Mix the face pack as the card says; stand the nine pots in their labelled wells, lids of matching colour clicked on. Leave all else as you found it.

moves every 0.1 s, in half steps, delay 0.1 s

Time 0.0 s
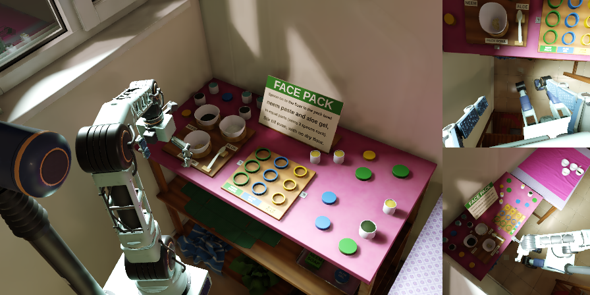C546 R427736469500600500594500467138e429634387

hold
B503502495
B510506482
B520510464
B529515449
B534517440
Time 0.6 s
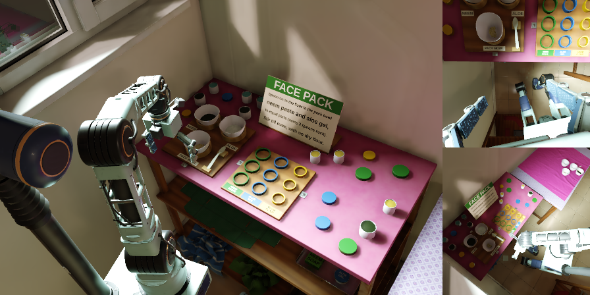C546 R433736475500600500592500460138e429634391

B537519435
B536518437
B531516445
B523512458
B514507473
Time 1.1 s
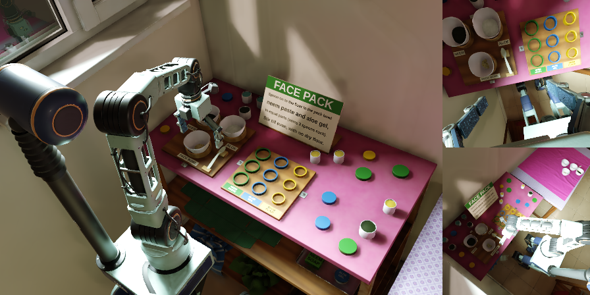C546 R455737492499600500581500441138e432634411

hold
hold
hold
hold
hold
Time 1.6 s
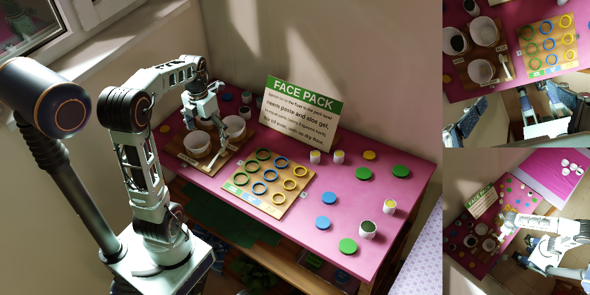C546 R458736493499600500579500438138e434634415

hold
hold
hold
hold
hold
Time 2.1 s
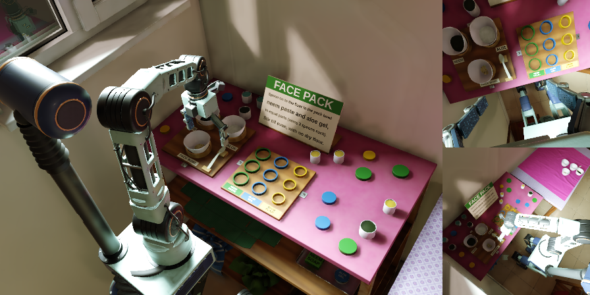C546 R458736493500600500579500438138e434634415

hold
hold
hold
hold
Re510500499
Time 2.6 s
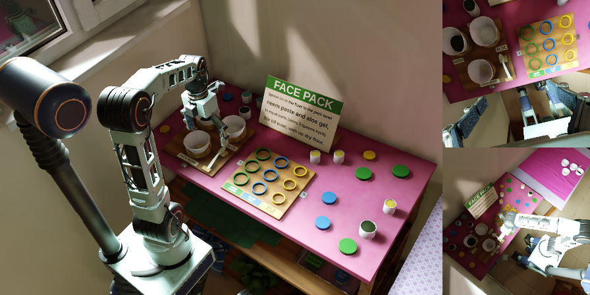C546 R458736493500600500579500438138e434634415

R500502500
hold
hold
hold
Re512502498
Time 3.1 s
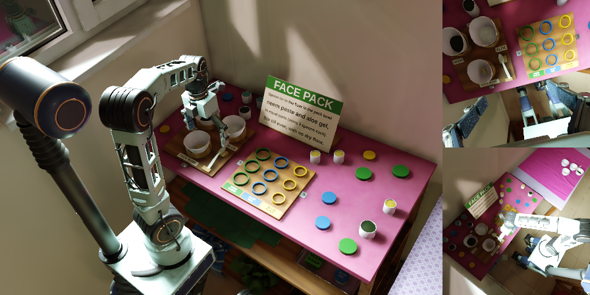C546 R458737493499600500579501438138e435634415

R500500500498500498500
R504500499
R500500500500500500500e514500496
Re515500494
Re519502493
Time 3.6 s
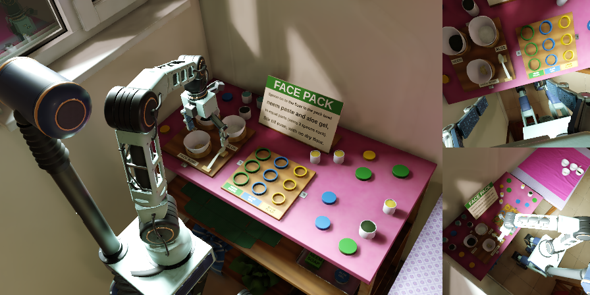C546 R458736493500600499579500438138e437634414

R500502500e526502495
Re535504493
R502500502502494500460e531504492
R506500503504482498460e511502493
R509502505505468493460
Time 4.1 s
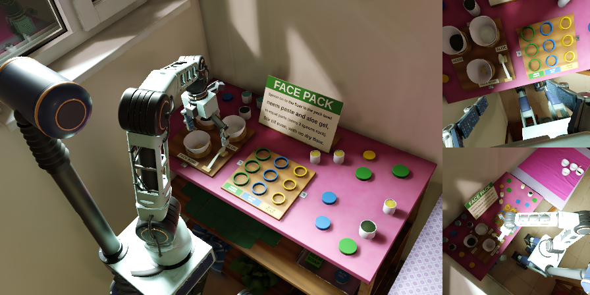C546 R459736493500600501581500441135e445635412

R513502506507454489460e498498488
R517500508506446487460e518502482
R519500508506442487460e531506478
R517500508504442485460
R515502508504444485460
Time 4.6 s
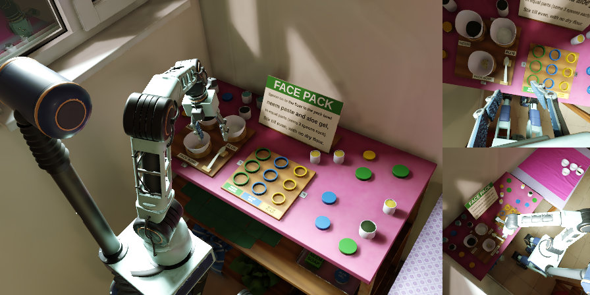C546 R463736495509599509598493484069e447635408

R515502508504444483470
R517500508502446482500
R517500508501446480500
R515500508499446480500
R517500508497444478500
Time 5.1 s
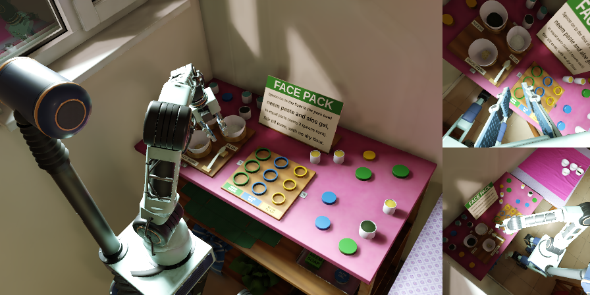C546 R467737497519596519591476535031e457637403

R515500510497446478500
R515500508497446476500
R517500508497448476500
R517500508495448474500e513506490
R515500508494448472500
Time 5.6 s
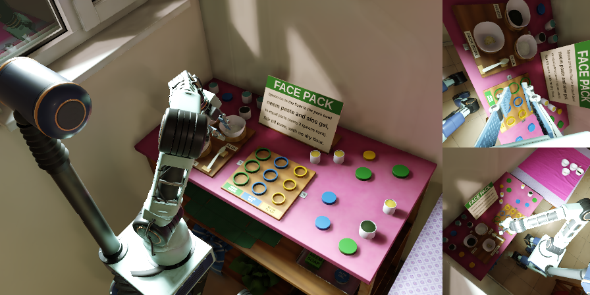C546 R471737500527592528555461574031e465640399

R515500506492450473500
R517500508492452471500
R517500508490450469500
R515500508490452469500
R517500508488452469500
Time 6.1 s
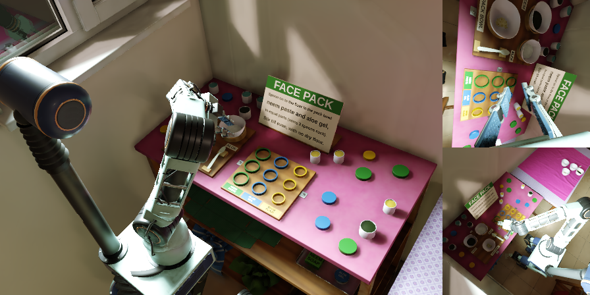C546 R476737502536585537502459591031e468642397

R515500508488452467500
R515500508487454465500
R517498508487456465500e492496499
R517498508485458466500
R517500508483458464500
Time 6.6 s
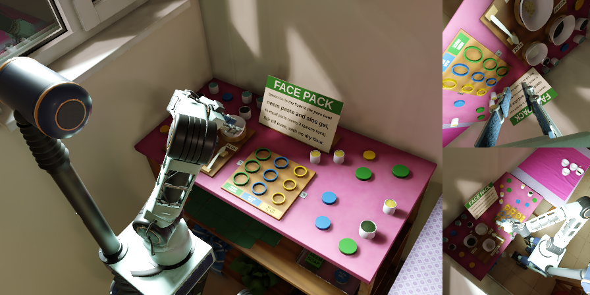C546 R480737504544577546452477585031e469642397

R513500506485462466500
R511500505488470473500
R506500503494482485500
R502500502497494494500
hold
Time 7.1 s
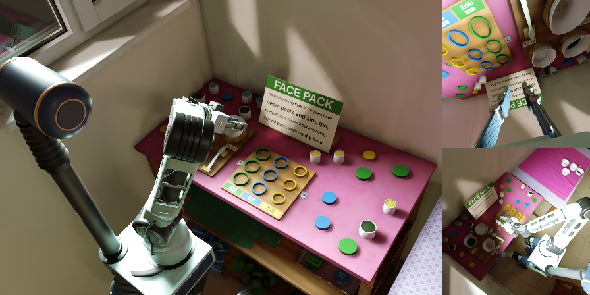C546 R483737505549571551428500569031e467642397

hold
hold
R492508499498500500500
R479520497494498501500
R459538495490496501500
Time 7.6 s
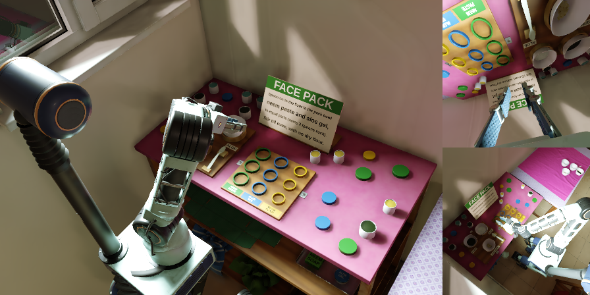C546 R482738505549571550428501569031e467641398

R445552493486496502500
R443554493484496500500
R449550495486496500500e421478557
R453544494486498502500e438488550
R449544495486498504500e507508554
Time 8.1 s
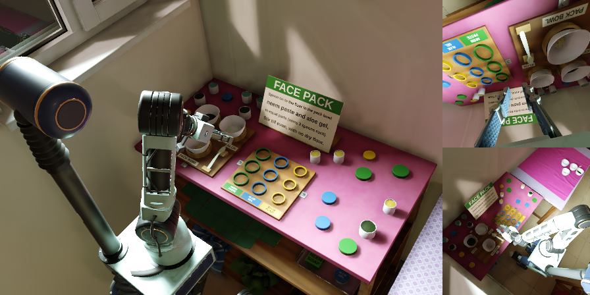C546 R468751503547577542426509566031e453636411

R449548495486496504500e557524563
R447554495484496502500e558532575
R439556496484496502500e543536585
R443552495486496502500e531536581
R459538495490496501500
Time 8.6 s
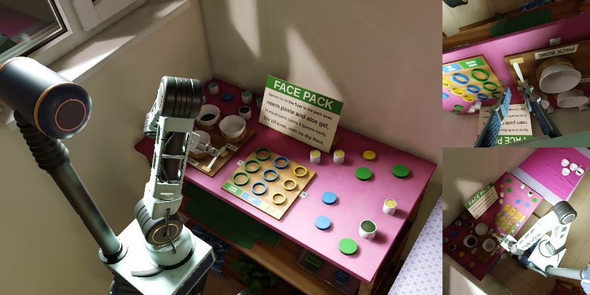C546 R453765501545583532424517562031e460642430

R477522497494498501500
R492508499
hold
hold
hold
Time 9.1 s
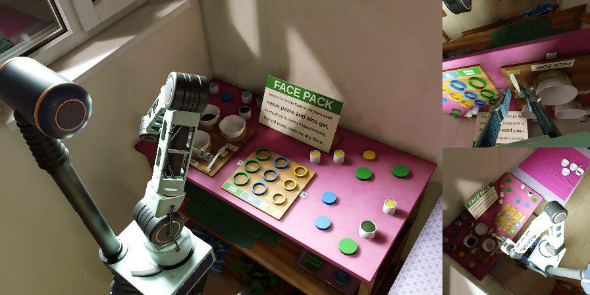C546 R449769501544585530423519561031e463646439

R506510499500494500500
R512520498500488500500
R514528498498488502500
R510532497498490502500
R506530499500494500500
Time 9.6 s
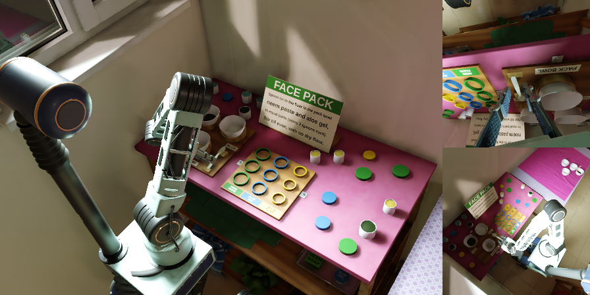C546 R451774500541585532419519555031e465647439

R500524500
R498514500
hold
hold
R502500500500500500478
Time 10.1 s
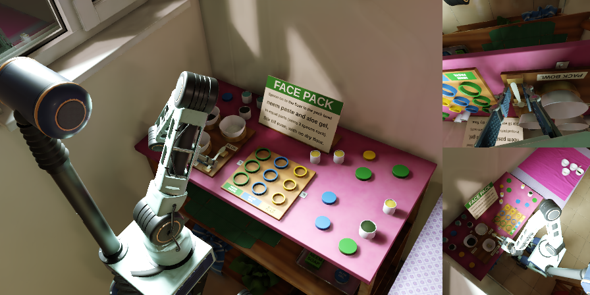C546 R452778500541585533418519553031e467651443

hold
hold
hold
hold
R500500500500500500496
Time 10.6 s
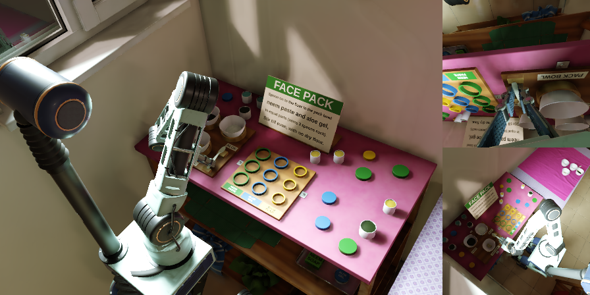C546 R452778500541585533418519553012e467651443

R500500500500500500496
hold
R500496500
R500480500
R498460500
R495440507498500502500e478466442
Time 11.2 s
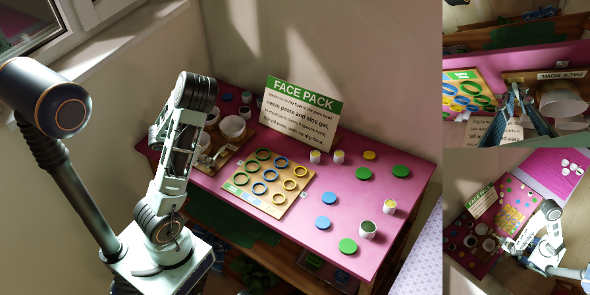C546 R452777500541585533418519553012e466649441

R492432519495502507500
R484438544488504516500
R473448570481506523500
R467462587479508527500e560552561
R467470591480508529500
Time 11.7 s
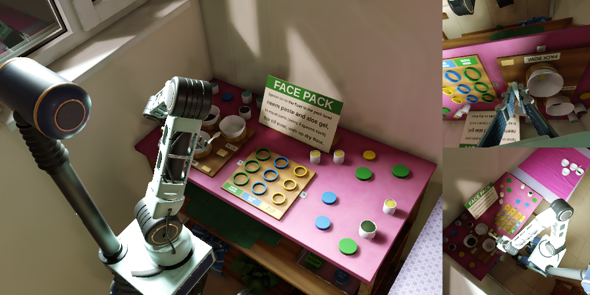C546 R448760510532591525417515554012e467646433

R469476591478508529500
R472478592478508529500
R474480594479508527500
R475480590481508527500
R480482575485506522500
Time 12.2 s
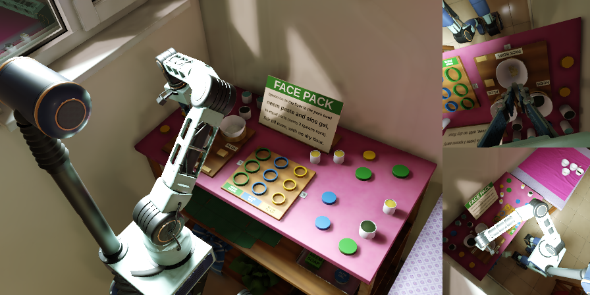C546 R440753535507600502419505558012e475665457

R485488558488506516500
R492494531495504509500
hold
hold
R500500502
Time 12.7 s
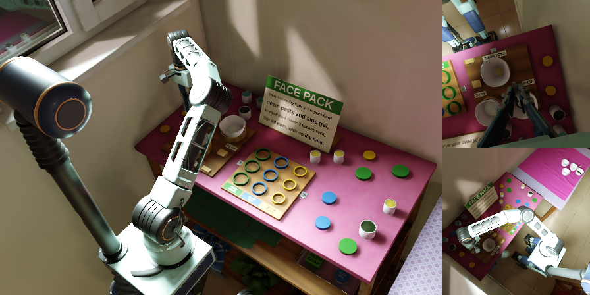C546 R436750547493599492421500561012e471676470

hold
hold
R511518505487500510500
R522534511474500519500
R522546517469500524500
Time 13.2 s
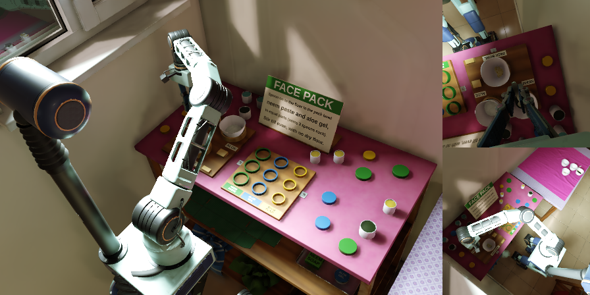C546 R437751547491599489421500561012e471679472

R514542512473500522500
R505536507482498514500
R502528504
R502520504509500491500
R504518503522500481500e542460464
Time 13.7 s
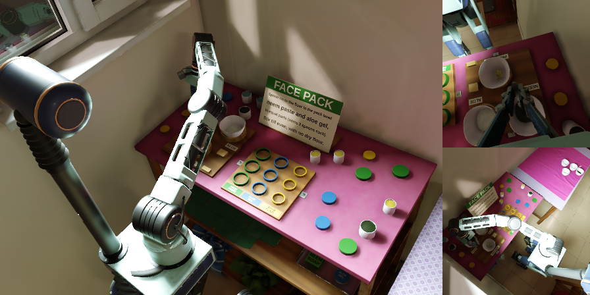C546 R440762550476592469420499561012e465698484

R504514501526500481500
R504514503524500483500
R505512505521500487500
R503510506517500490500
R504506503518500486500
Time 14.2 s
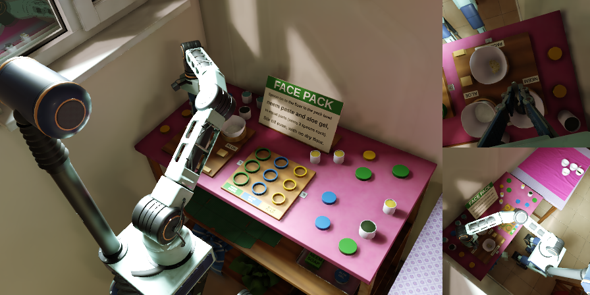C546 R441766551491599488420500561012e473687476

R502504502522502481500
R500500498526500481500
R498498498528500480500
R495494495528500480500
R493490493526500481500
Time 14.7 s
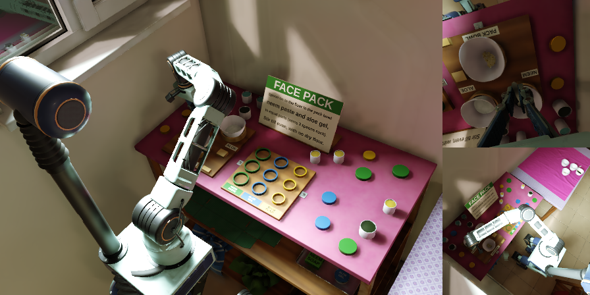C546 R442767552507599510421500561012e474675468

R491488489522500483500
R488486483518500486500
R485486480513500488500e481468478
R483486478507500493500
R488492485504500498500
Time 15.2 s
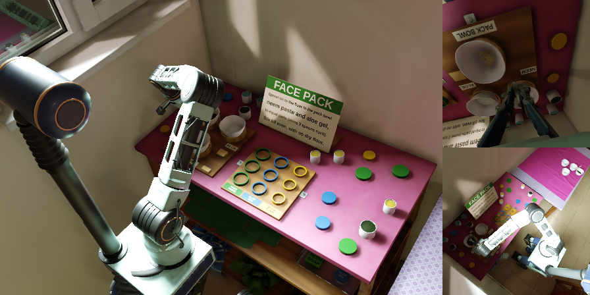C546 R439764548522593529421500561012e468663460

hold
R500500500
hold
hold
hold
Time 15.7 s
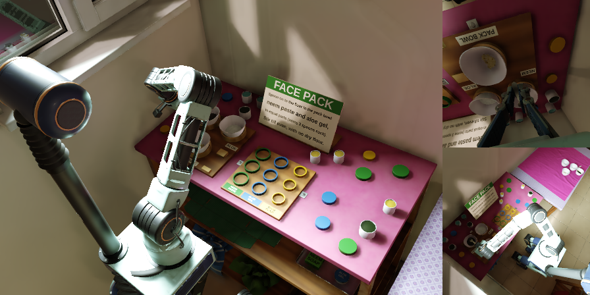C546 R437763546523592531421500561012e467661459

hold
hold
hold
hold
hold
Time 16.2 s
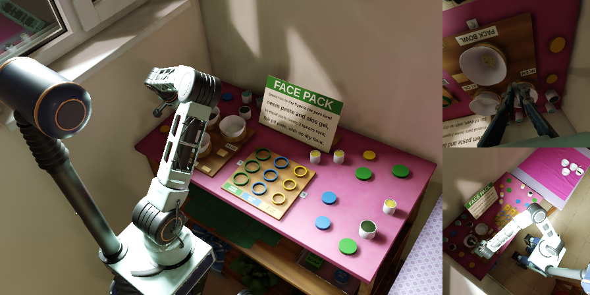C546 R437763546523592531421500561012e467661459

hold
hold
R495498478498500500500
R488496453494500503500
R481492428493500505500
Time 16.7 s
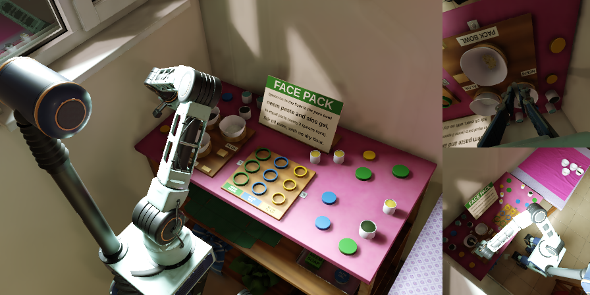C546 R437763544523593530421500561012e467660458

R477490414489500507500e508470453
R475490404489500509500e509472448
R476490406487500510500
R479490418483500512500
R484490436478500515500
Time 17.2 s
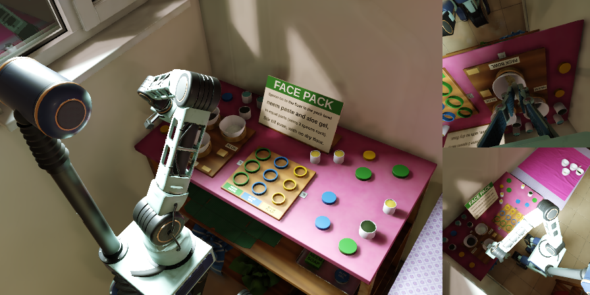C546 R431760522517596523420499561012e468651444

R495492462474502517500
R500490486471502522500
R506492503471500524500
R509494511471500522500
R510496515472500520500
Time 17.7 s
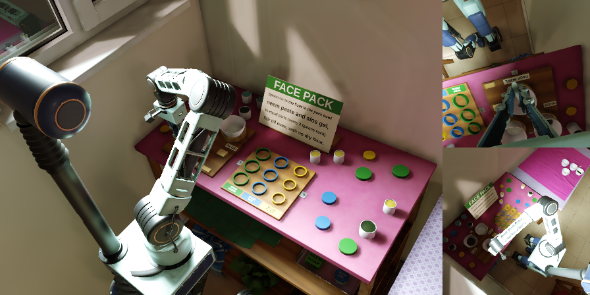C546 R430757513499600500421499561012e478657444

R510496517473500522500
R512498517473500522500
R514502516473500522500
R514508518472500520500
R515514520474500519500
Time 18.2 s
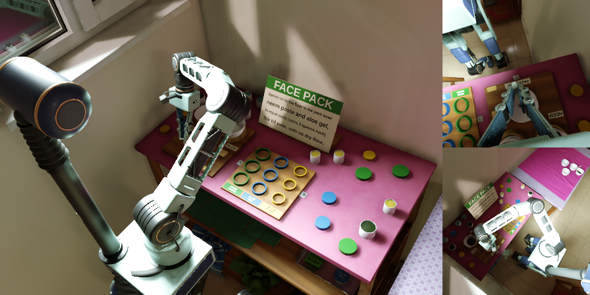C546 R433756517479594474421500561012e485673457

R512518519476500519500
R512516515480500517500
R507510509489500507500
R500502502496500502500
hold
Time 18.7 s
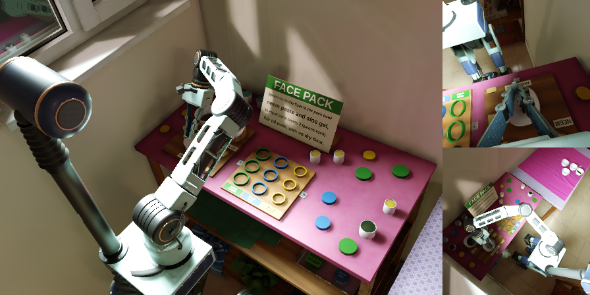C546 R436760521466583456421500561012e485688468

hold
hold
hold
hold
hold
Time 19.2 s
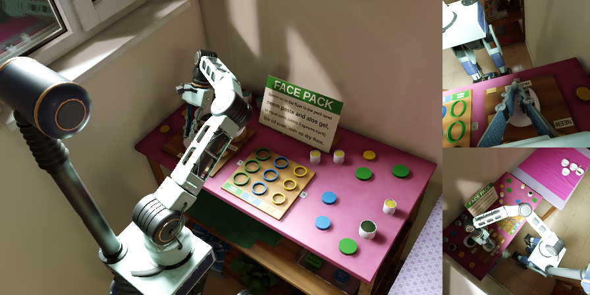C546 R436759521466583456421500561012e485688468

hold
hold
hold
hold
hold
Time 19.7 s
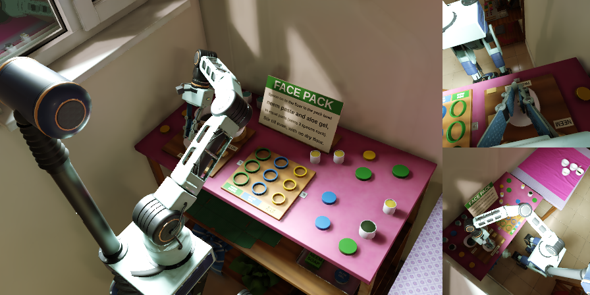C546 R436759521466583456421500561012e485688468

hold
hold
hold
hold
hold
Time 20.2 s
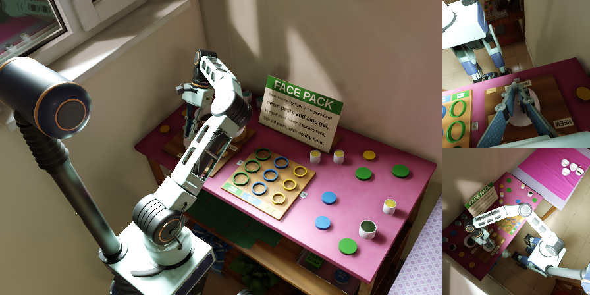C546 R436759521466583456421500561012e485688468

hold
hold
hold
hold
hold
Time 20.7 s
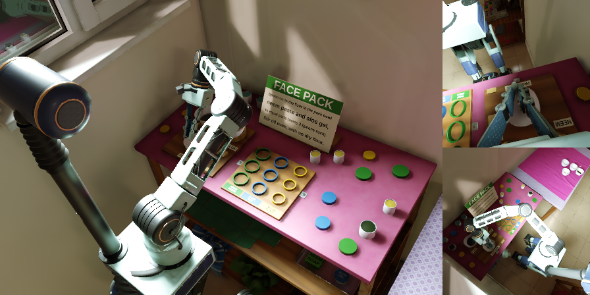C546 R436759521466583456421500561012e485688468

hold
hold
hold
R500496498
R498494496
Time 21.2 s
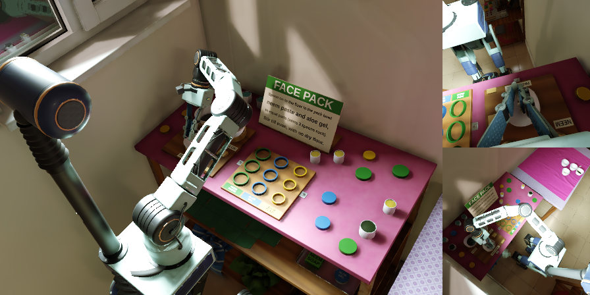C546 R436759521466583456421500561012e485688468

R495494493
R493498491e505500495
R493496489502500498500e507496491
R490494487504500498500
R491490489505500495500
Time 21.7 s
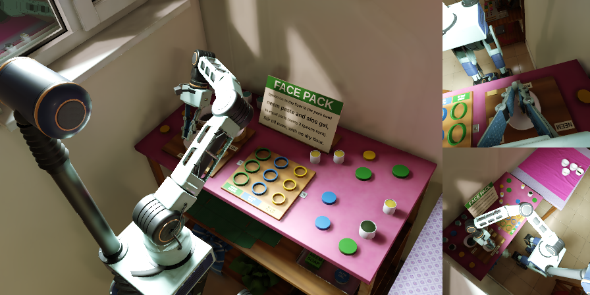C546 R435758519466583456421500561012e486687467

R491488491507500495500
R491486489511500493500
R490486485515500488500
R490484485518500486500
R490482487520500483500
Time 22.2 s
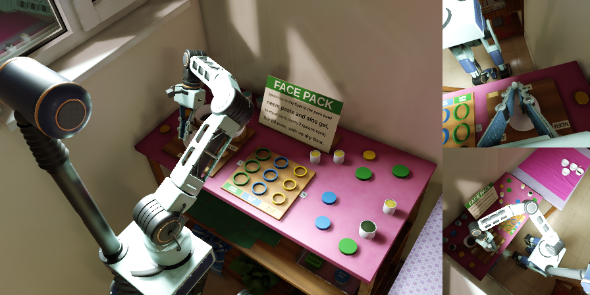C546 R432755516472589464421500561012e486679461

R491480489522500483500
R489480495526500481500
R494482517524500483500
R499488542518500486500
R509496569511500491500
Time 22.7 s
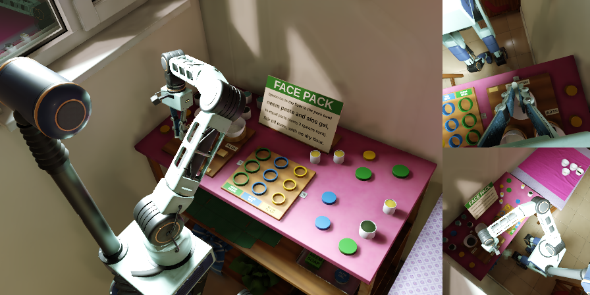C546 R430750515488598485421500561012e481664450

R513500587
R516502593504500499500
R516504595
R518506592502500500500
R515512587496500502500
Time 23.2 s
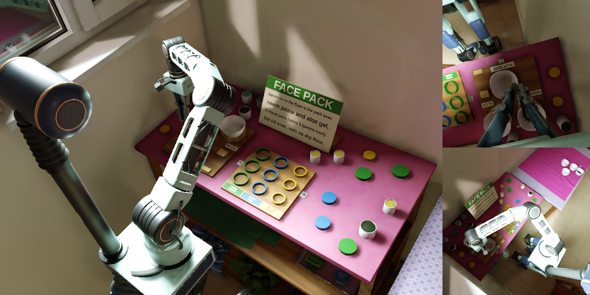C546 R433750537492599490421500561012e474671464

R514522559489500507500
R510530531484500514500
R511534519478500519500
R510538515475500521500
R505536509480500515500
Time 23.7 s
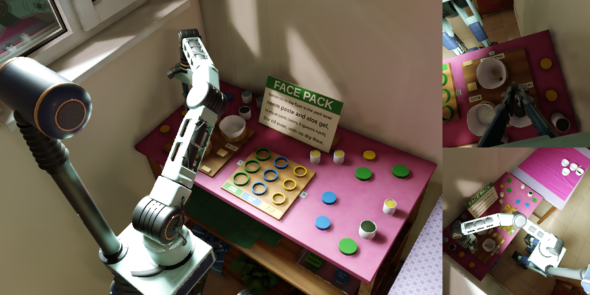C546 R437756552482596478421499561012e466689481

R504528503
R502520502509500491500
R502518504522500483500e550454463
R504514501526500481500e549450459
R504514503524500483500
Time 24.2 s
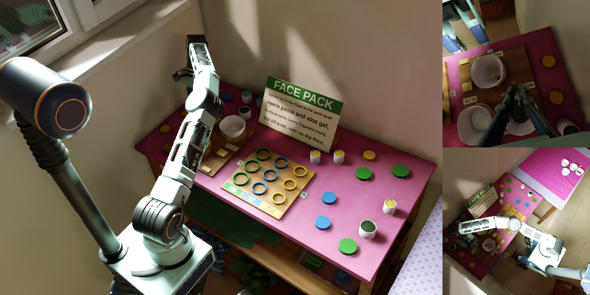C546 R437764553482595476421500561012e465695483

R505512505520500485500
R505510507519500488500
R503506506519500488500
R502504500522500483500
R500500498526500481500
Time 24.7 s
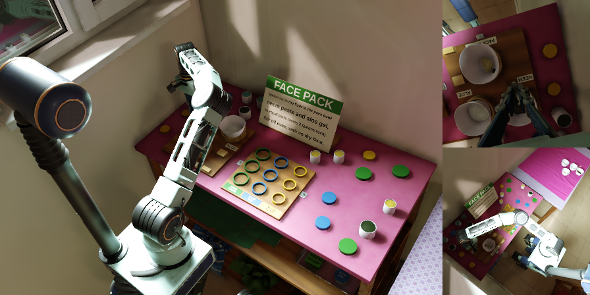C546 R438767555496600495421500561012e471685476

R498496498525500479500
R496494497525500479500
R493492493526500481500
R492488487524500483500
R490484483520500485500
